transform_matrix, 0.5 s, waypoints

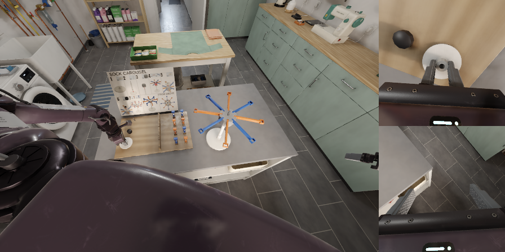R 431 -465 1224, 51 -23 -83, -12 -97 20, 110. L 288 531 887, 0 0 -100, -63 -78 0, 23. Base. Head 22 57. Camera 118 26 1610, 50 20 -84, 37 -93 0
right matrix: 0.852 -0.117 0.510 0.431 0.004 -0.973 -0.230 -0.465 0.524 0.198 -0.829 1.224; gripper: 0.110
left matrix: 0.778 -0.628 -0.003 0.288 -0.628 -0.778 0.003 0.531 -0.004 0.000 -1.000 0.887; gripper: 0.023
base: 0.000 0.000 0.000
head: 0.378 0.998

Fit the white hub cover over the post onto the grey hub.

right matrix: 0.852 -0.117 0.511 0.431 0.004 -0.973 -0.230 -0.465 0.524 0.198 -0.828 1.224
left matrix: 0.778 -0.628 -0.001 0.352 -0.628 -0.778 0.003 0.395 -0.003 -0.002 -1.000 0.999; gripper: 0.013
head: 0.381 0.999
